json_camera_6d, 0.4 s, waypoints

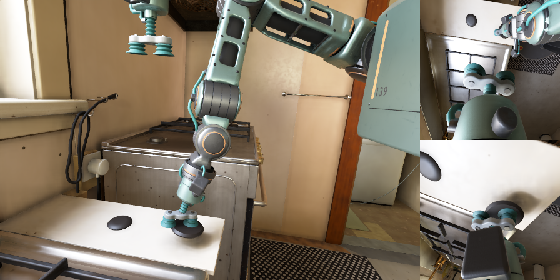R -68 176 450, -37 93 9, 88 32 35, 0. L -94 -135 337, -8 96 26, 95 16 -27, 40. Camera 304, 5 -98 -20
{"right": {"position": [-0.068, 0.176, 0.450], "rotation": [-0.295, -0.208, 0.933, 0.881, 0.317, 0.350], "gripper": 0.000}, "left": {"position": [-0.094, -0.135, 0.337], "rotation": [0.297, -0.226, 0.928, 0.951, 0.156, -0.266], "gripper": 0.040}}

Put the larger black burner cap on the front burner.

{"right": {"position": [-0.037, 0.049, 0.542], "rotation": [-0.045, -0.203, 0.978, 0.883, 0.450, 0.134], "gripper": 0.000}, "left": {"position": [-0.093, -0.135, 0.338], "rotation": [0.297, -0.225, 0.928, 0.951, 0.157, -0.266], "gripper": 0.040}}
